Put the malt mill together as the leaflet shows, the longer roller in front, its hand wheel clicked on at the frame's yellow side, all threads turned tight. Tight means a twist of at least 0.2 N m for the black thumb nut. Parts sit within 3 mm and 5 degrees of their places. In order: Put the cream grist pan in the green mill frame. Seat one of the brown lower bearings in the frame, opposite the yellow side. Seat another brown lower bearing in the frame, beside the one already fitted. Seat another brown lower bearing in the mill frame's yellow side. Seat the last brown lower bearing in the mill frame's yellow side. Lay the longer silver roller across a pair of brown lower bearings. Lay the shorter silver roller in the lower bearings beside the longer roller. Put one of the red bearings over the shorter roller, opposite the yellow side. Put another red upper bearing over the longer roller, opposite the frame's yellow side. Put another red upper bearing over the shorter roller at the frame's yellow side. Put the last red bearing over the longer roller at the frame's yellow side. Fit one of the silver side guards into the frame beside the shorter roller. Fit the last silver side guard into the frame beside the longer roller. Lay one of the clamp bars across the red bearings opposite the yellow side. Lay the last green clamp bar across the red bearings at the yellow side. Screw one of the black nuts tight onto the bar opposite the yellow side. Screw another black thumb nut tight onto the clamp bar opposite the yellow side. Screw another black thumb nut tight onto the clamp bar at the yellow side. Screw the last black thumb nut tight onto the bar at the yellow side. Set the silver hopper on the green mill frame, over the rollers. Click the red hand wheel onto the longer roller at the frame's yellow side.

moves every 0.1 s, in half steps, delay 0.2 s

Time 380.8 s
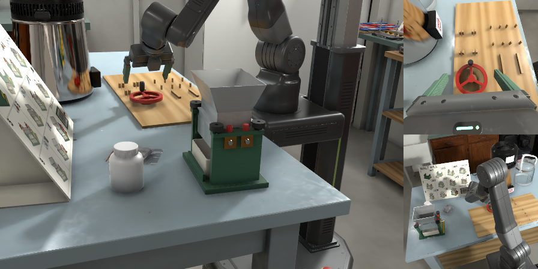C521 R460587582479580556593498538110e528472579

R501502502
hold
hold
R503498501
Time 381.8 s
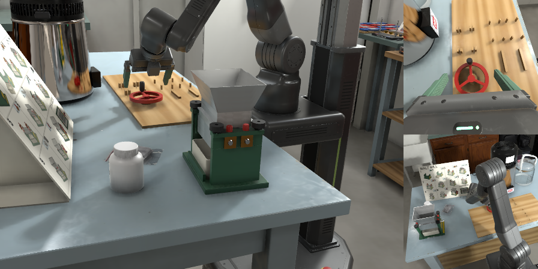C521 R461590582479581555593500536110e526473577

R502524499499500498500
R502538499
R501544502
R501538502
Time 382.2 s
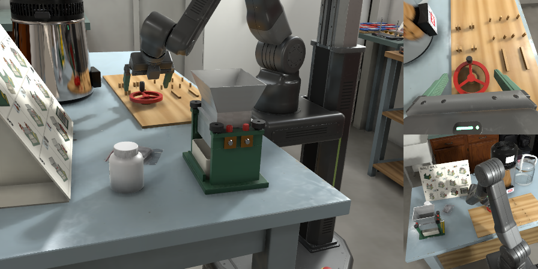C521 R461593582479581555593500536110e524474576

R501526502
R501512502
R501504502500500500460
R503500501500500500460
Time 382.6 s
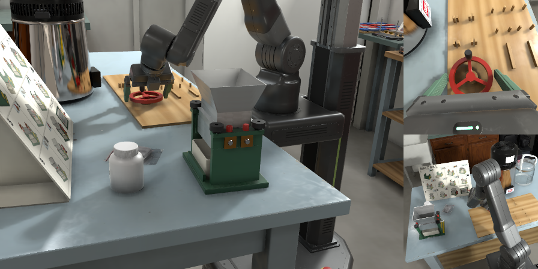C521 R461601582480581555593499536110e519478572

R502498499500500500460
hold
R501498502500500500460
R501498502500500500490
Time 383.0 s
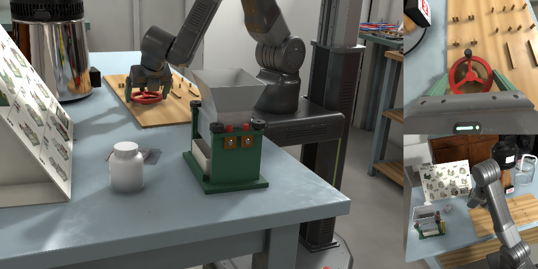C521 R461601582480581555593499536100e519478572

R501496502500500500490
R501484502500500500490
R503468498498500501500
R513450486486500496500
R522440469473502492500
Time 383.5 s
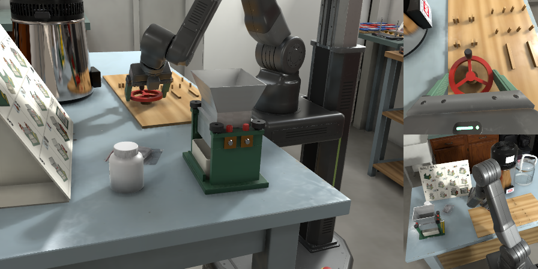C521 R460599582480581555593499536099e519477573

R537448443462502489500
R552466420454502484500
R560480407451502482500
R564490402445502480500
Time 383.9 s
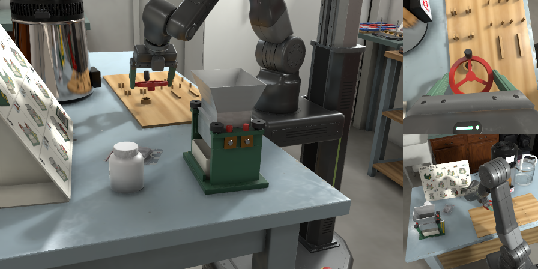C521 R467588573485592536594501535099e531470581

R563496400443504480500
R563496400441504480500
R563496400440502479500
R563494400440502479500
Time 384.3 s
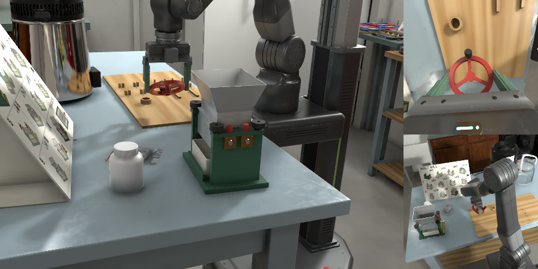C521 R480586551499600497595502532099e540466587

R563492400441504480500
R564490402443504480500
R563488405445502480500
R558488408449502483500
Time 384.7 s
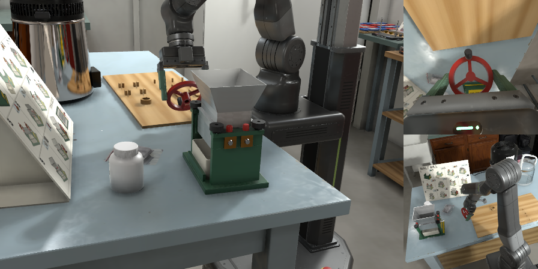C521 R494585529512588455596502529099e542465589

R551490416457502485500
R542492428465502487500
R529494449476502490500
R516498468487500493500
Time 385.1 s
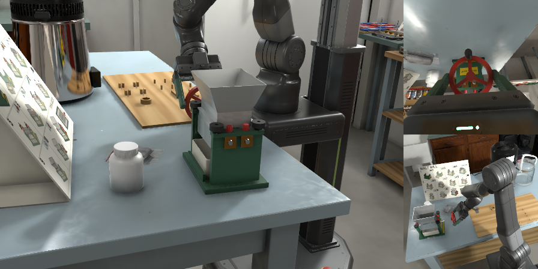C521 R505583510520566428596501528099e538466585

R508498486495500498500
hold
hold
R501500502
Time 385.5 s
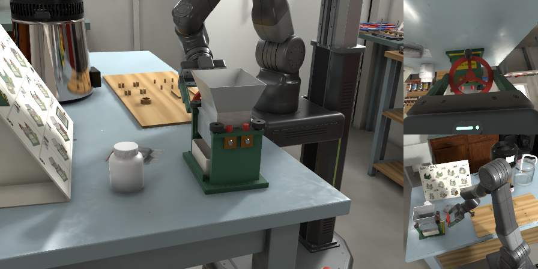C521 R508582504522559422596500527099e536468582

hold
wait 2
R499500503
hold
hold
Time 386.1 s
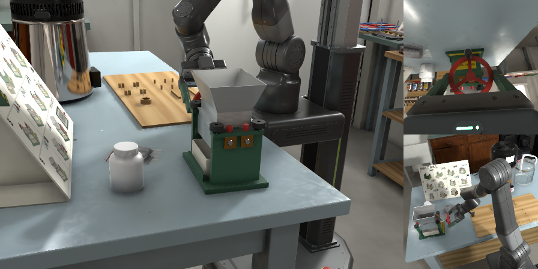C521 R508582504522559422596500527099e536468582

hold
R502498499
R503496494499500498500
R505496493
R503498494
R503498494
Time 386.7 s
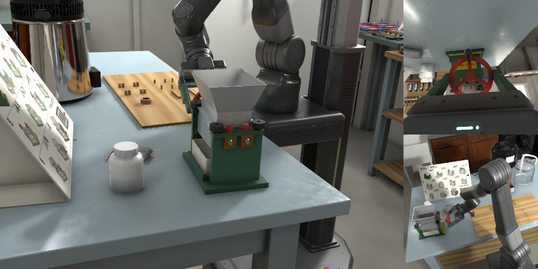C521 R508582503522559422596500527099e535468581

R504498491
R504498491
hold
R500496500
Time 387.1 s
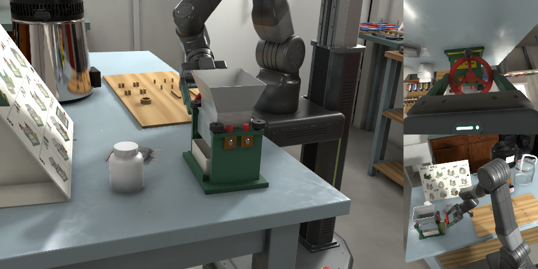C521 R509582501522559422596499527099e535469580

R502498499
R504500500
R501500502
R498500501
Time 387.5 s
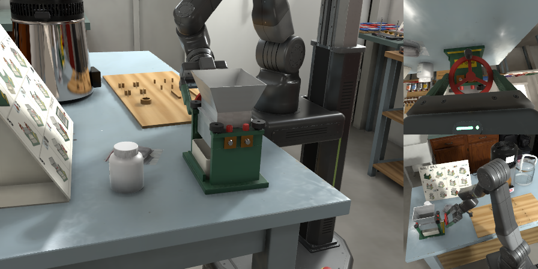C521 R509582500522559422596499527099e536469580

R501498502
hold
hold
R503502501
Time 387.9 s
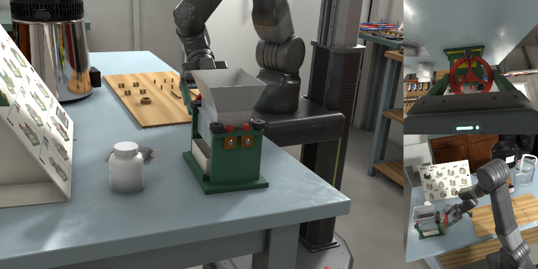C521 R509582500522559422596499527099e535469580

R503500496
R503498494
R504498491
R502498492
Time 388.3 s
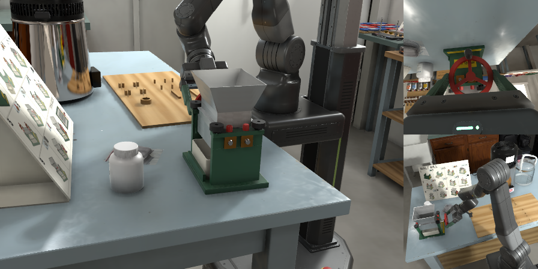C521 R509582500522558422596499527099e535469580

R503498494
R503498494
R502498492
R504500491
